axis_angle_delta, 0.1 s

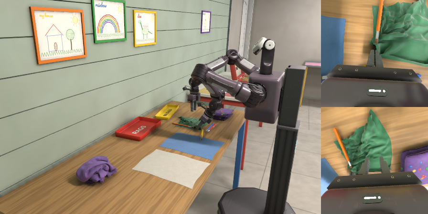R 534 -60 879, 0 -1 -100, -9 -100 1, 30. L 435 73 804, 53 0 -85, 2 -100 2, 2. Base. Camera -196 1641 1486, 49 -82 -31, -86 -51 0

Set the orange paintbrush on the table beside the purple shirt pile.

right position: 0.0 0.0 0.0
left position: -0.4 0.0 -0.1; rotation: -0.03 0.64 0.77 0.1; gripper: 0.0
base: 0.2 0.0 0.0
